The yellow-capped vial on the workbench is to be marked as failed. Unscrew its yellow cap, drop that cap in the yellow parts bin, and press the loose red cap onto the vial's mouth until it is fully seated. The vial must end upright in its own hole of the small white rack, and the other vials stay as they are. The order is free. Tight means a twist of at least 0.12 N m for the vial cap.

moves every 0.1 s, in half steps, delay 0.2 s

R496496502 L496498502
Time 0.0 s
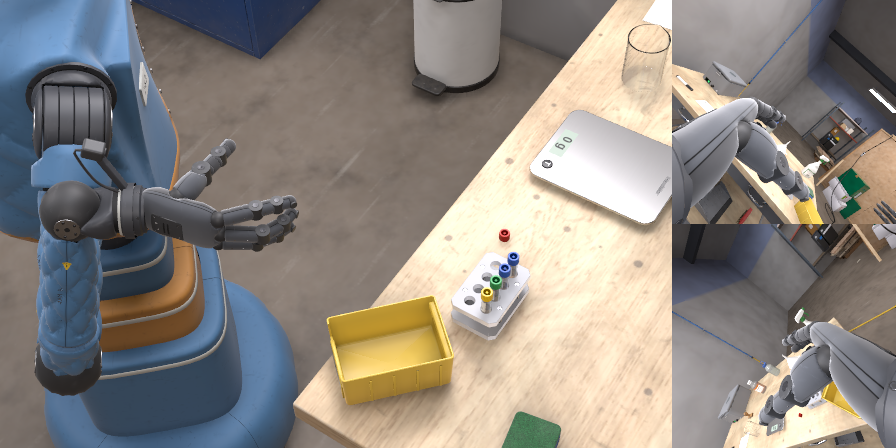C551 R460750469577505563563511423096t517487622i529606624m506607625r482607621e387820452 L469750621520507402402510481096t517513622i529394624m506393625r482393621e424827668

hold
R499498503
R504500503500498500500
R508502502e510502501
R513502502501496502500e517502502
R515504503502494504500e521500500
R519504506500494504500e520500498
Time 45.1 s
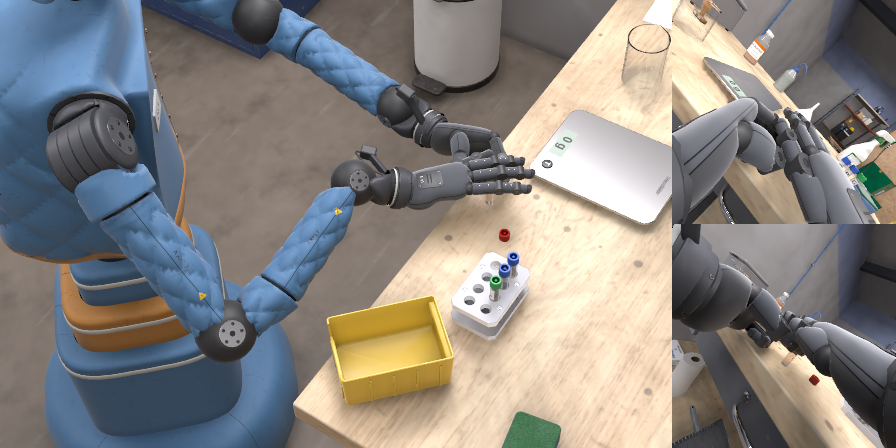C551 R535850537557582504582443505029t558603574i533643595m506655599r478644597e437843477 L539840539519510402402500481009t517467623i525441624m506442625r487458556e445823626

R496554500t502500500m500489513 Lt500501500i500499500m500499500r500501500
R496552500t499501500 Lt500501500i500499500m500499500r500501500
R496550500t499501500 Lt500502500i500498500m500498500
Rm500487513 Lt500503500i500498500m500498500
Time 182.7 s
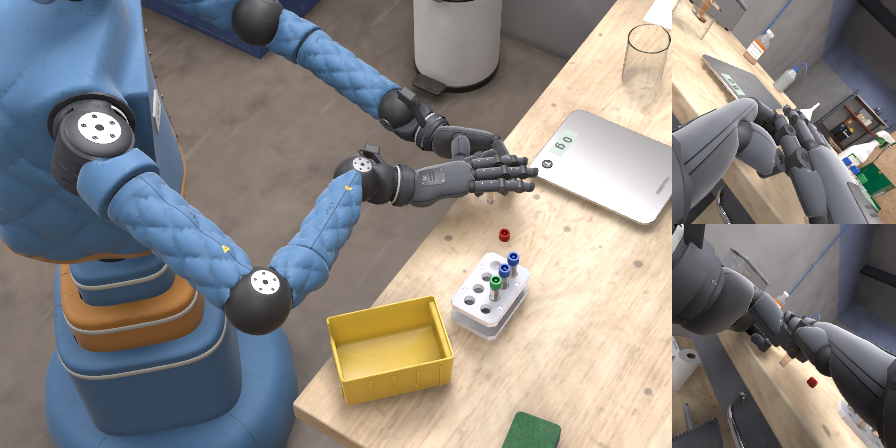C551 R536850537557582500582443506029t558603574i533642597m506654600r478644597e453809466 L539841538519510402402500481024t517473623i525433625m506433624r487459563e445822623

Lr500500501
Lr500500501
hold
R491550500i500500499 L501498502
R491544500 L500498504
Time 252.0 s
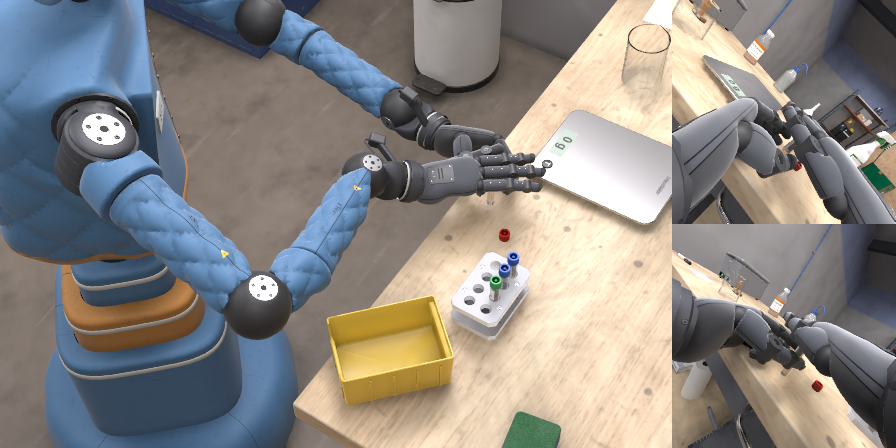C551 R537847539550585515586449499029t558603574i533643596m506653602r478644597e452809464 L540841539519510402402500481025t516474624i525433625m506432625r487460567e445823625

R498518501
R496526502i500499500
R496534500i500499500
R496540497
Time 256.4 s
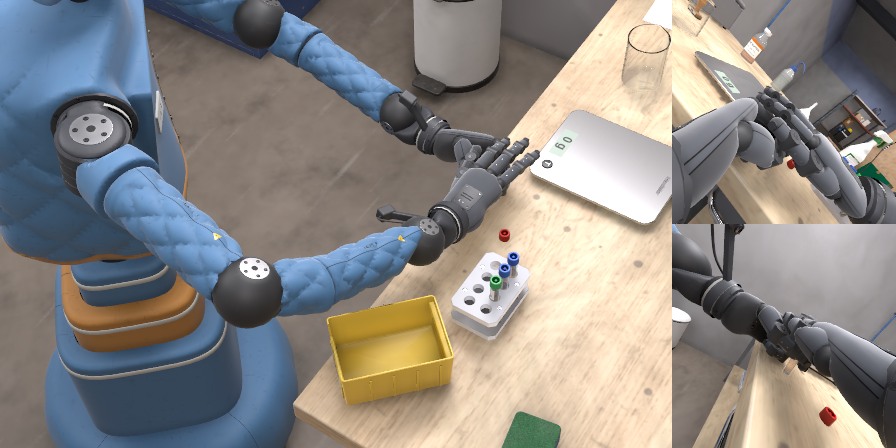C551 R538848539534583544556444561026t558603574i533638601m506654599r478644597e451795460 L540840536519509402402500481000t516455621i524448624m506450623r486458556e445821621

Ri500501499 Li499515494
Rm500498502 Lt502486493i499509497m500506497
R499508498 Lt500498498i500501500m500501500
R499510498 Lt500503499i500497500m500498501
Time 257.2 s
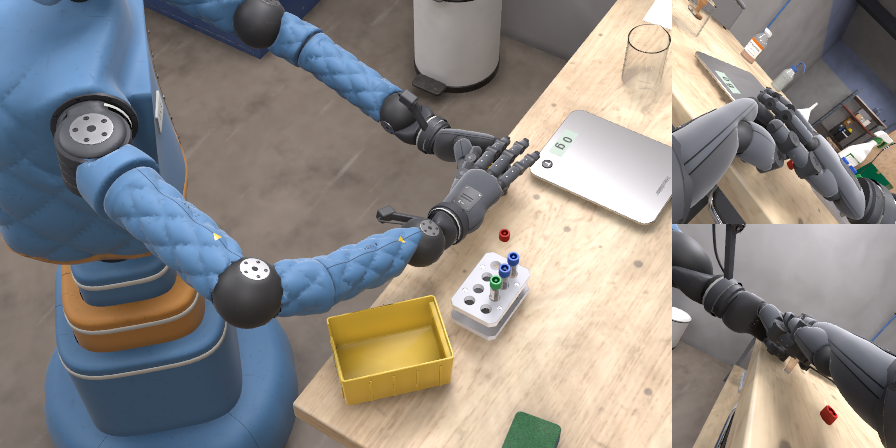C551 R538849539534583544556444561028t558603574i533641597m506653601r478644597e451795460 L540840536519509402402500481000t516458620i524445625m506448623r486458556e445821622

R504512495 L500500516t500516502i501487500m500485501r500503506
R504514495m500501500 L501500515t501513502m500485500r500502508
R503512496 L501498515m500492500
R500512496i500498503 L501498515t501503501m500498500r500500504
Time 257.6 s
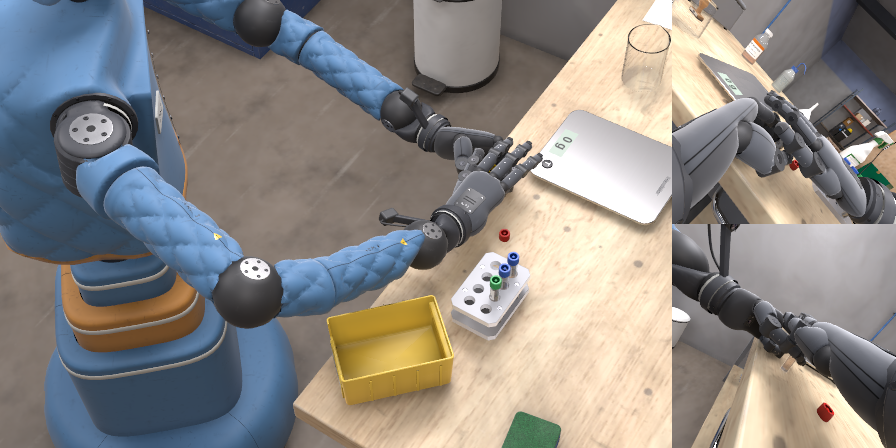C551 R539849537534583544556444561028t558603574i533642596m506652602r478644597e452795461 L540840538519509402402500481021t516471622i525434625m506434624r487460561e446821623

Rm500499501 L499498512m500501501
L498498508t500500501m500502500
R497514499i500498503 Li500501500
Rm500501498 L497496504
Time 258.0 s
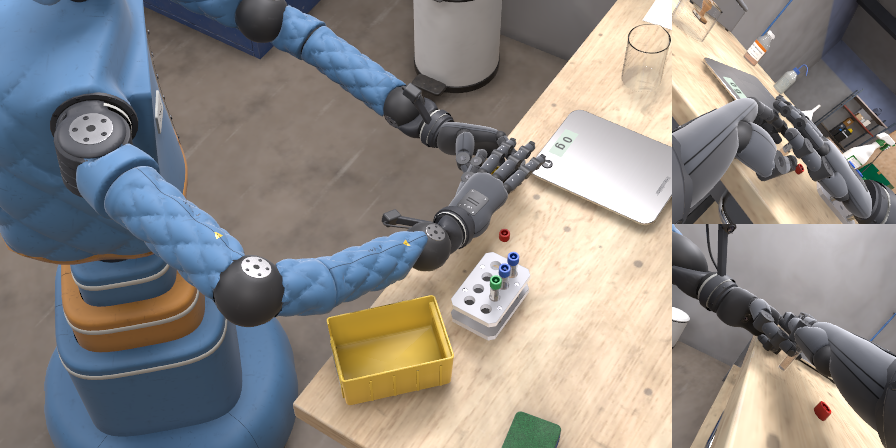C551 R540849537534583544556444561029t558603574i533643596m506653602r478644597e452795461 L542840541519509402402500481030t517476623i526430625m506430625r487460566e447820624

hold
Ri499496505m500501499
hold
Ri499495506m500499501
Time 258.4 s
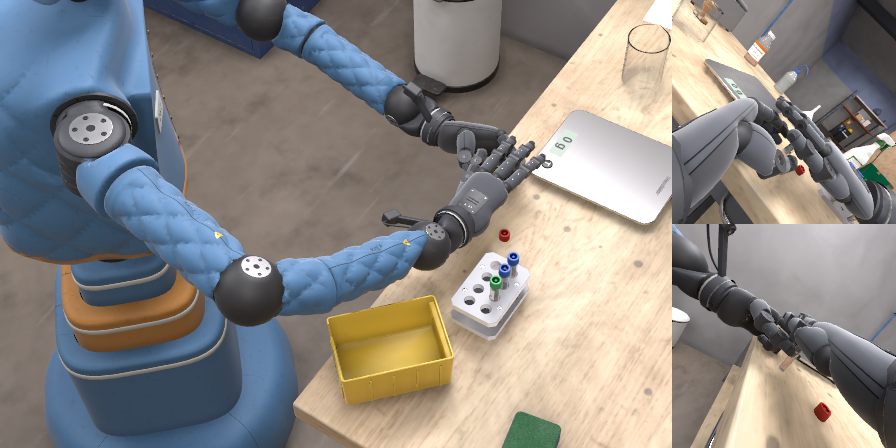C551 R540849537534583544556444561030t558603574i534645594m506653601r478644597e452795461 L542840541519509402402500481028t517475623i525431625m506431624r487460566e447820624

L496498502
L498498501
hold
Ri499496505
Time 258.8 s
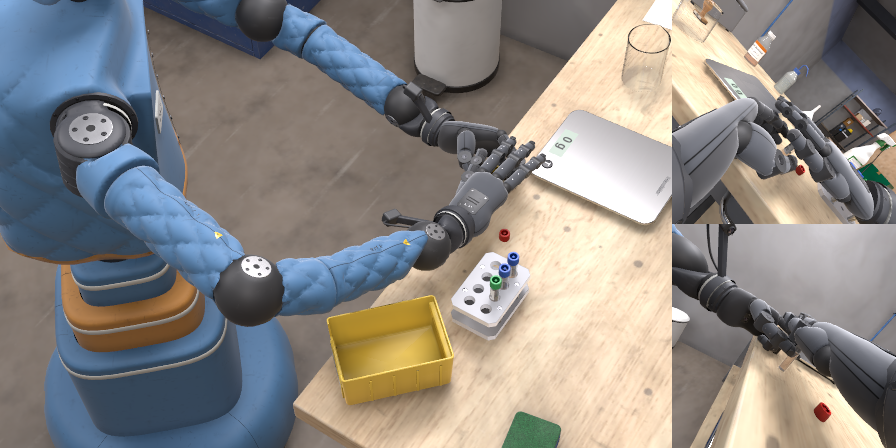C551 R540849537534583544556444561029t558603574i533644595m506653602r478644597e452795461 L542841541519509402402500481028t517475623i525431625m506431624r487460566e447820624

hold
hold
R496514497i499495506
R497510499
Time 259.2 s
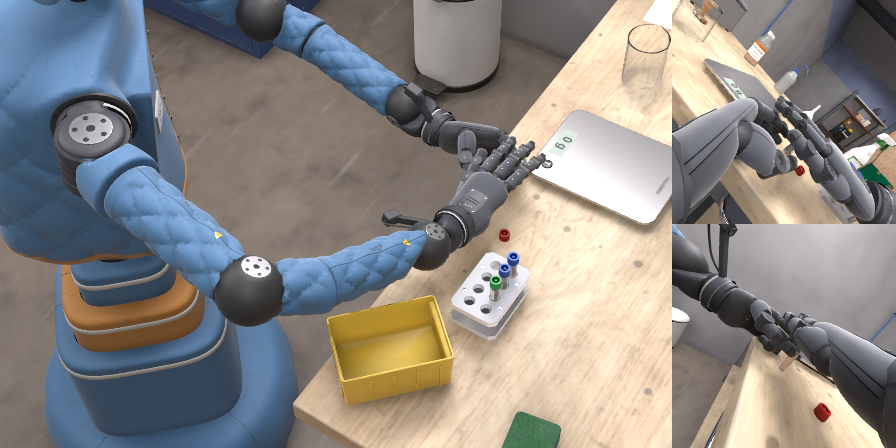C551 R540849537534583544556444561029t558603574i533644596m506653601r478644597e452795461 L542840541519509402402500481028t517475623i525431625m506431624r487460566e447819623

R497506499
R496504500i499495505
R496500500
R496498502
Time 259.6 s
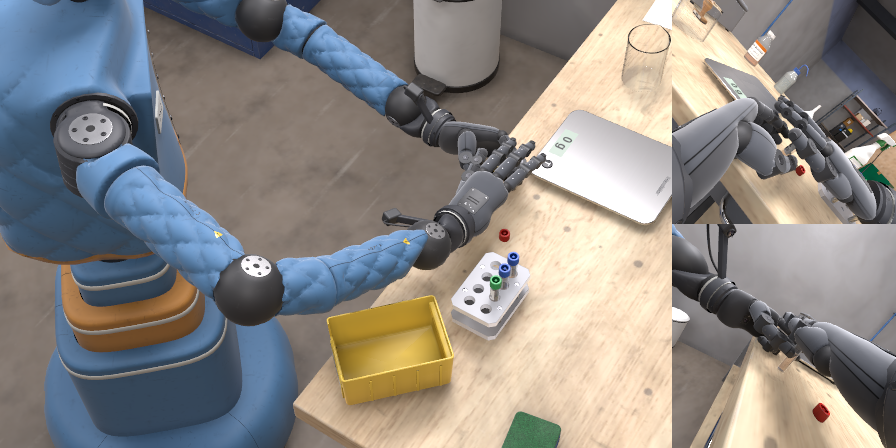C551 R540848537534583544556444561028t558603574i533641599m506653601r478644597e452794460 L542841541519509402402500481028t517475623i525431625m506431624r487460566e447819623

R498494501i500499501
R496490502
R496484502i500501499
R496480502i500503496
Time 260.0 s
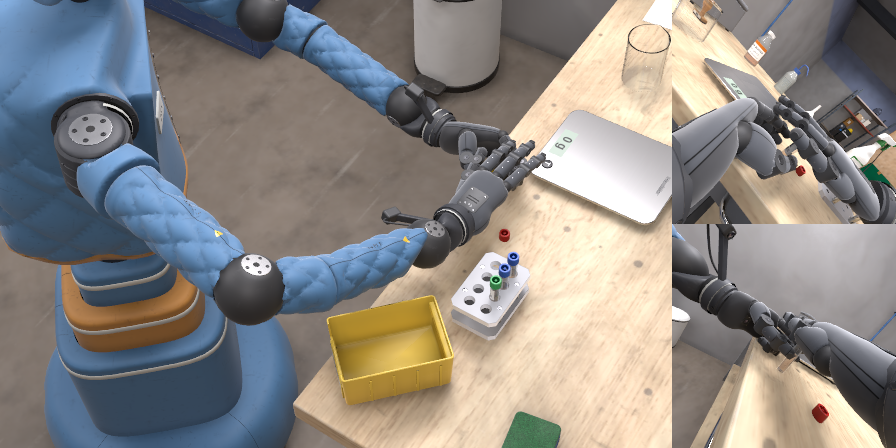C551 R540848537534583544557445561026t558603574i533638601m506653601r478644597e452793460 L542841541519509402402500481028t517475623i525431625m506431624r487460566e447819624

R498474501i500504495
R498466501
R497456504i500502498
R497450504
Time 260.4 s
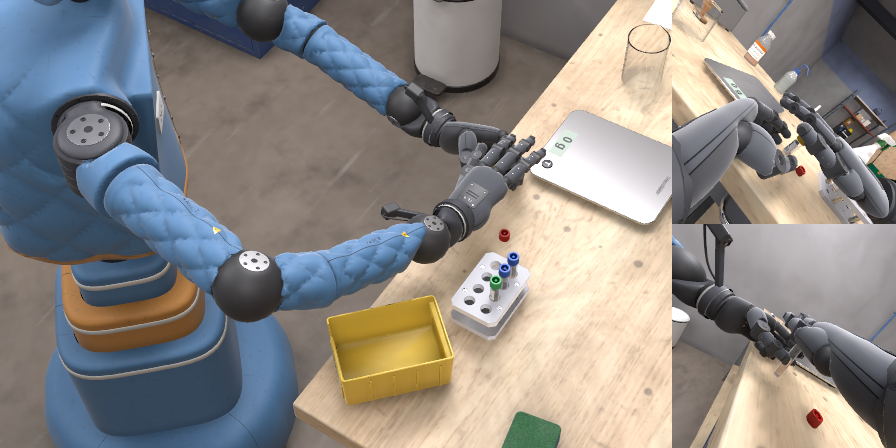C551 R540843537534583543557445561028t558603574i533641597m506653601r478644597e452789460 L542841541519509402402500481028t517475623i525431625m506431624r487460566e447819624

R498452501
R498460501
R497472504
R497482504
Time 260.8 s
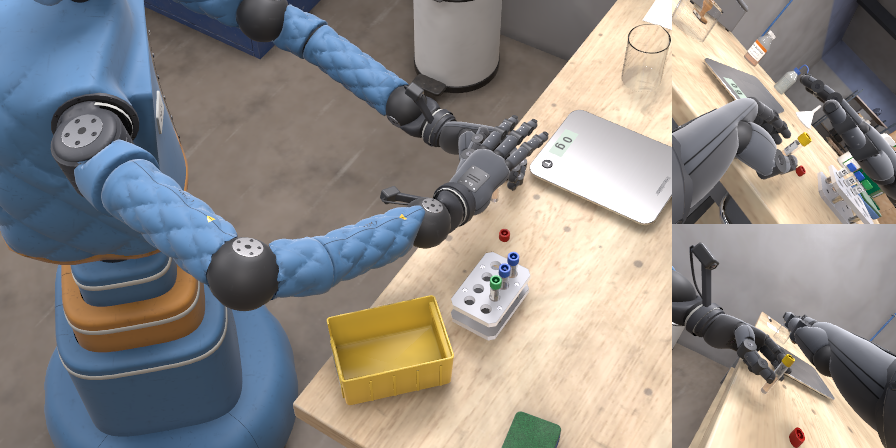C551 R540835537534583543557445561028t558603574i533643596m506653601r478644597e451783460 L542841541519509402402500481028t517475623i525431625m506431624r487460566e447819624

hold
R496496502
hold
hold
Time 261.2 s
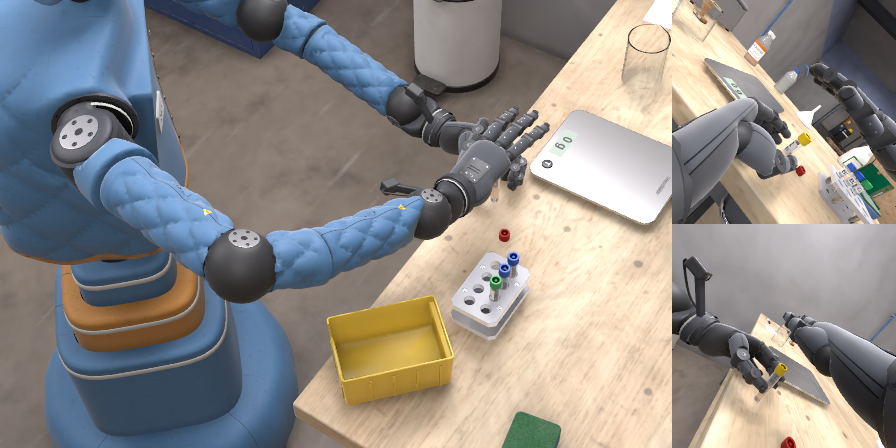C551 R540831537534584543557445561028t558603574i533643596m506653601r478644597e451780460 L542841541519509402402500481028t517475623i525431625m506431624r487460566e447819624

R496500502500512500500 L494494501t500499500i500501500
R496504505500524500500 L493494499t500498500
R494506506499530503500 Lt501493498i500503499m500503499r500499499
R495508507499534503500 L492496502t500499500i500501500m500501500r500500501
R496508509498536501500 Lt500495499i500503499m500502499r500500499
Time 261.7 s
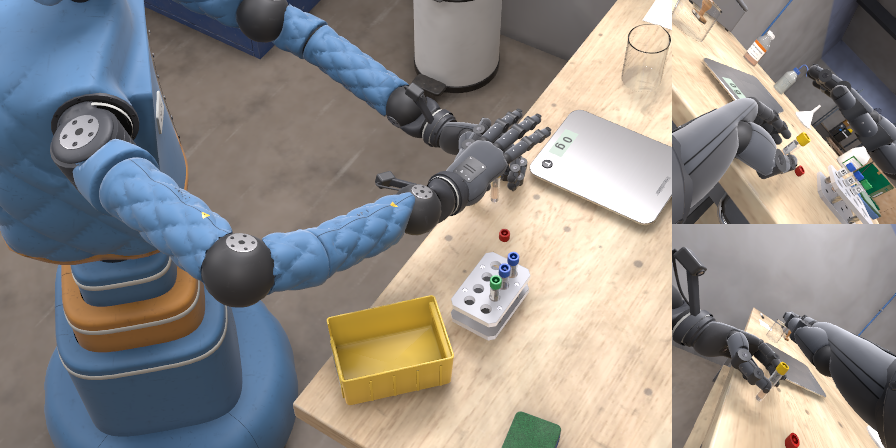C551 R540832537538584539564445554028t558603574i533643596m506653601r478644597e450781459 L542840540519509402402500481026t517474623i525432625m506431624r487460566e447819623

R493510508498536501500 Lt500492498i500504499m500504499r500500497
R493508508501536502500 Lt500501500i500499500m500500501r500500501
R495508507501536502500 Lt500505501i500497501m500499501r500500502
R495508507498536501500
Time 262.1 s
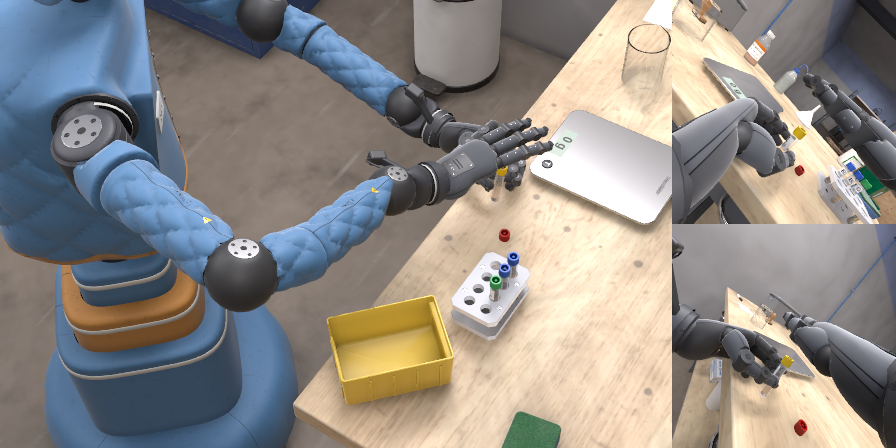C551 R539835538546585526579447532028t558603574i533643596m506653601r478644597e451784459 L542840540519509402402500481016t517467622i525436624m506434624r487460565e447819623

R495508507498536501500e529500532 Lt500503501
R495510507498532501500 Le500498496
R497512506498526501500
R497520504499518503500
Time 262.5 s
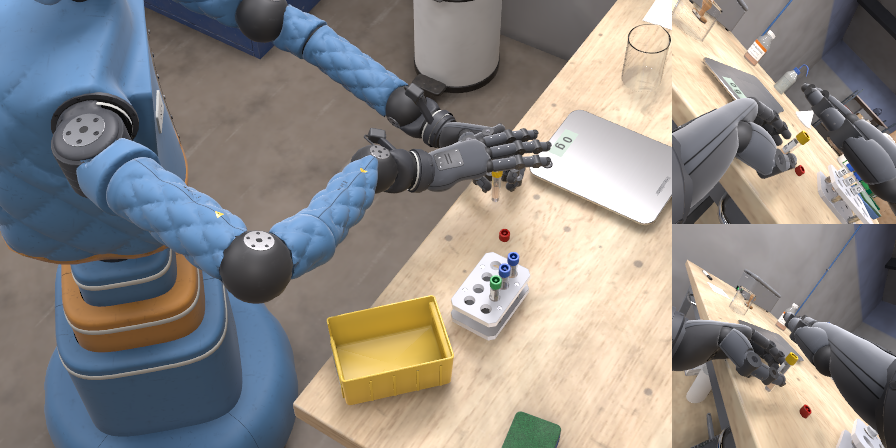C551 R539837539550585515584448513028t558603574i533643596m506653601r478644597e455785463 L542840540519509402402500481024t517473623i525433624m506433624r487460567e447819623

R497518504500510500500
R496518502
R498516501
R498508501
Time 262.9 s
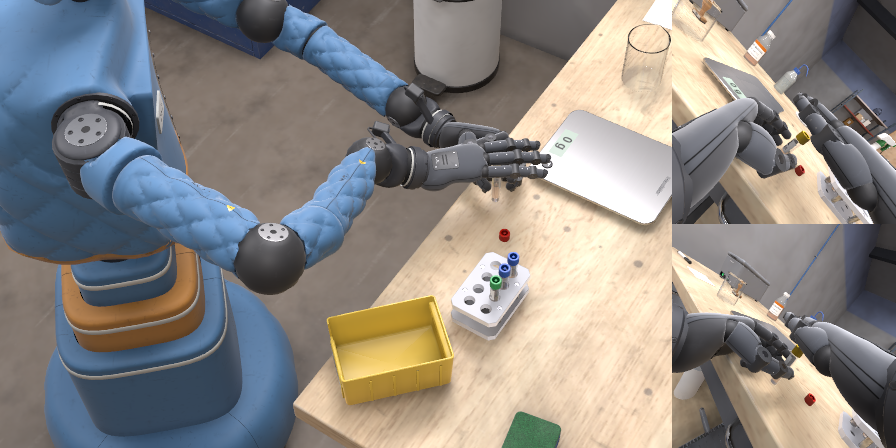C551 R539843539551586509586449503028t558603574i533643596m506653601r478644597e459788468 L542840540519509402402500481024t517473623i525433624m506433624r487460567e447820623

hold
hold
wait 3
L492494502
L490494503
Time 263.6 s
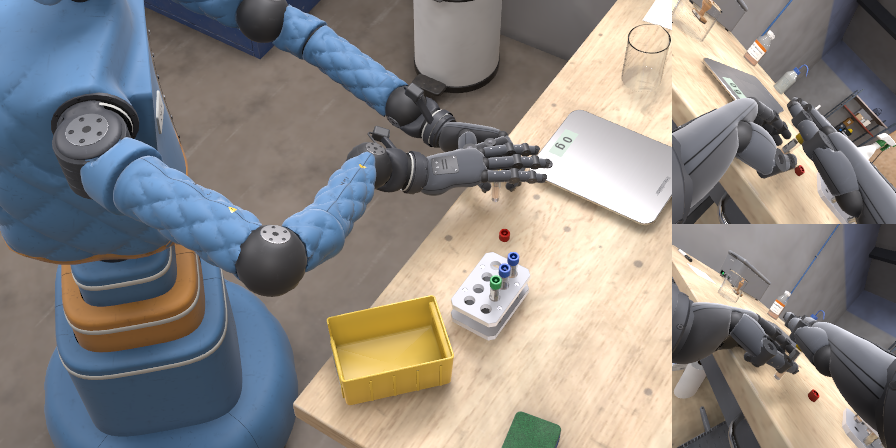C551 R539844539551586509586449503028t558603574i533643596m506653601r478644597e459789468 L542840540519509402402500481024t517473623i525433624m506433624r487460567e447820623

hold
hold
hold
R498504501 L496496500
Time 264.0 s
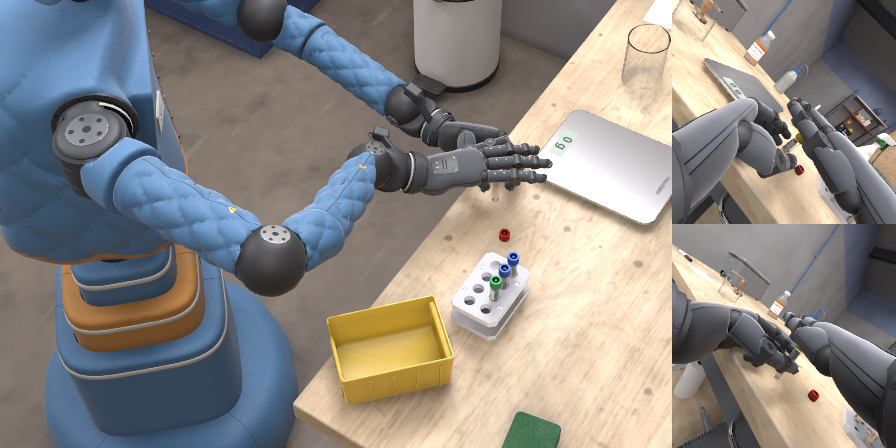C551 R539844539551586509586449503028t558603574i533643596m506653601r478644597e459789468 L542840540519509402402500481024t517473623i525433624m506433624r487460567e447820624

R498510501
R496512502 L496494500
R497506504
R497502504
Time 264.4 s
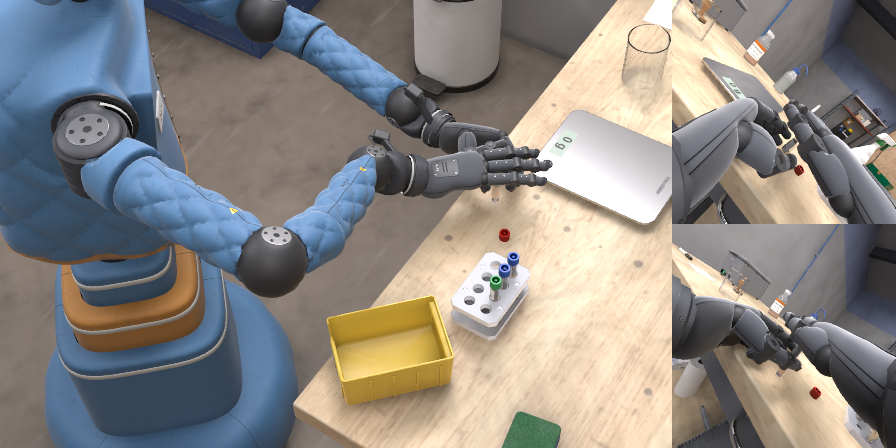C551 R539846539551586509586449503028t558603574i533643596m506653601r478644597e459790468 L542840540519509402402500481024t517473623i525433624m506433624r487460567e447820623

hold
hold
hold
R498496501503500501500
R498496501504500500500 L493496504
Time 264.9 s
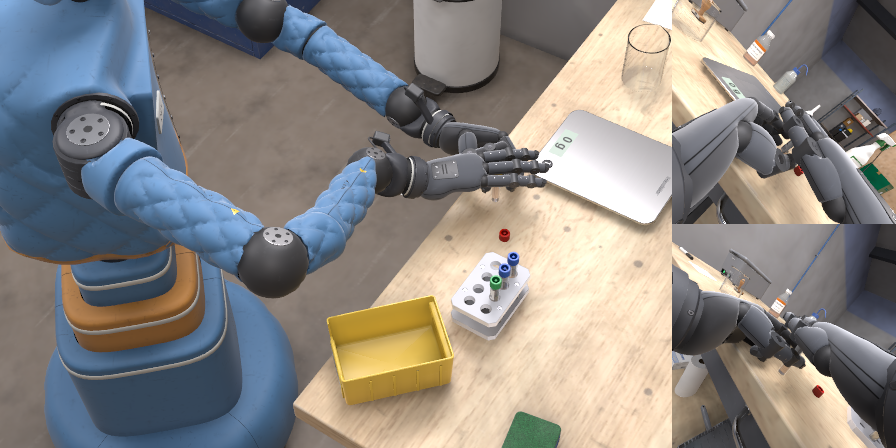C551 R539847540551586509586449503028t558603574i533643596m506653601r478644597e459791469 L542840540519509402402500481024t517473623i525433624m506433624r487460567e447819623

R498498501
R496502502
R496504502
R498508501e507498508
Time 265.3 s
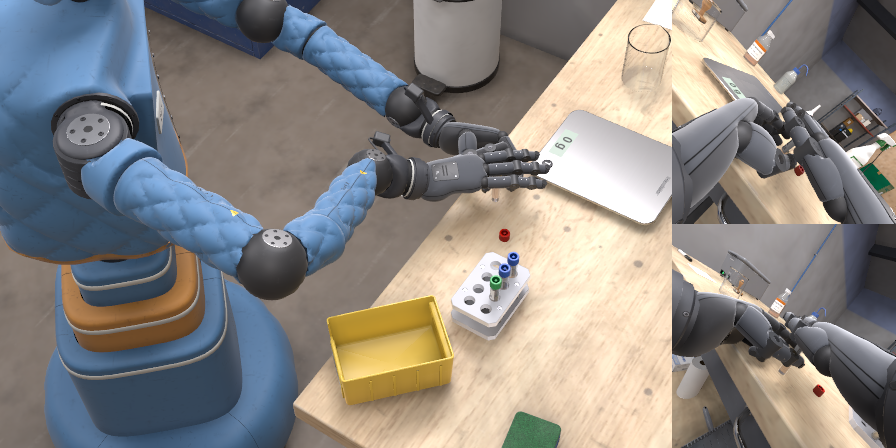C551 R539847539551585510586449502028t558603574i533643596m506653601r478644597e459791468 L542840540519509402402500481024t517473623i525433624m506433624r487460567e447819623

R498516501e507504508
R498524501
R497532499
R495538498
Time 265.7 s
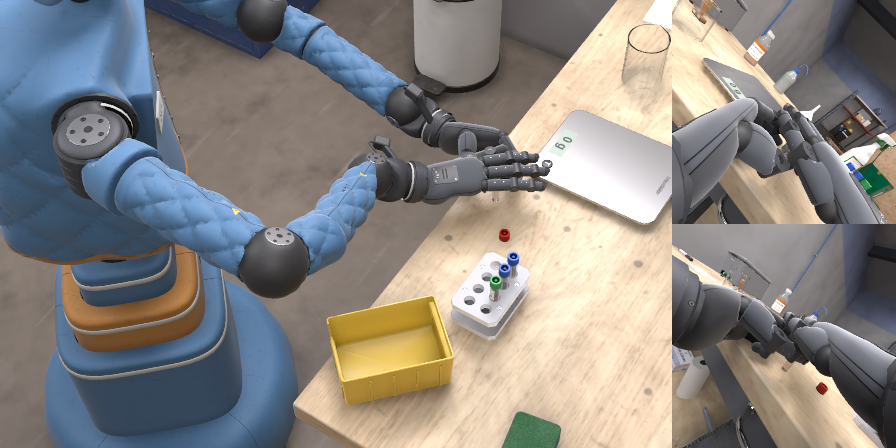C551 R539849540552585511585447502029t558603574i534644594m506653601r478644597e460792469 L542840540519509402402500481024t517473623i525433624m506433624r487460567e447820624

R494538497i500499502
hold
hold
Rm500498503
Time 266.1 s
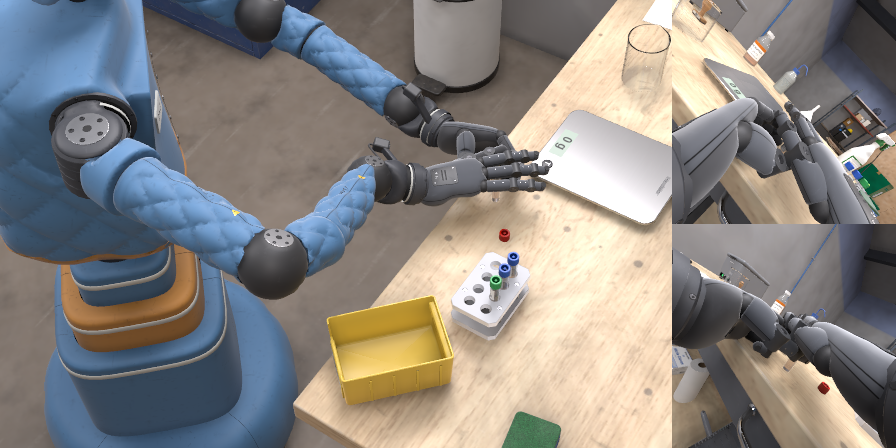C551 R539850540554584511584446501032t558603574i534648590m506654599r478644597e460793469 L542840540519509402402500481024t517473623i525433624m506433624r487460567e447820623

Ri499495507
Ri499493509
R494538497i499492510m500497505
R494542497i499492510m500496505 L499498503
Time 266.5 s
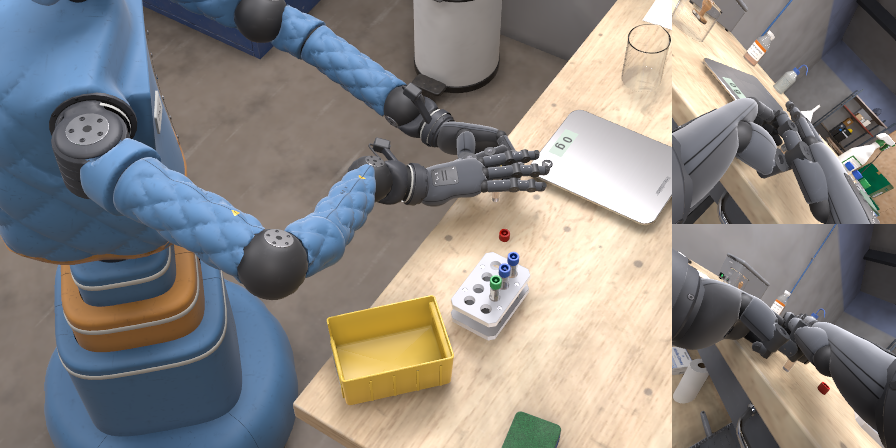C551 R540849540554584511584446501031t558603574i534647591m506655599r478644597e460793469 L542840540519509402402500481024t517473623i525433624m506433624r487460567e447820623

R492544498i499493509m500497504
R492548498i499492509m500497504
Rm500497503
R491550496m500497503
